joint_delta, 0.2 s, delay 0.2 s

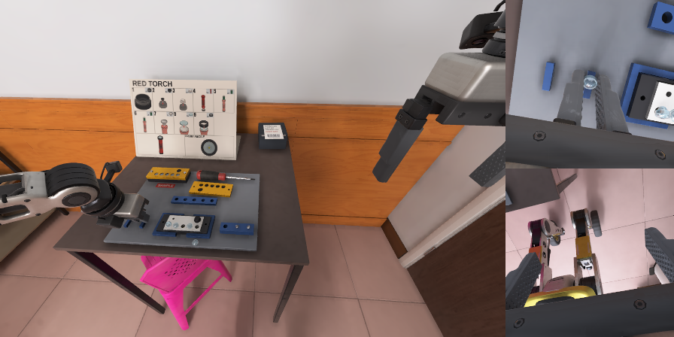R joints 129 57 -92 123 -55 103 -110, 301 -205 313, 0 0 -100, 0 -100 0, 110. L joints 74 81 -94 125 61 -63 52, 387 328 38, 32 0 -95, 1 -100 0, 14. Torso joints 380. Base. Camera 124 5 461, 75 5 -66, 6 -100 0

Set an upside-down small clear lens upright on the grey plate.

L572374481322747320377495 B500500500
